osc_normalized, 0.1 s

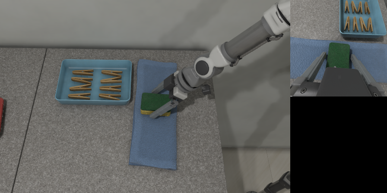R 261 -591 34, 37 -42 -83, -75 -66 0, 80. Camera 669 -232 884, -39 -39 -83, -71 70 1

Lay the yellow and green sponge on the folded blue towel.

[-0.012, 0.020, 0.085, 0.000, 0.000, 0.000, -0.99]
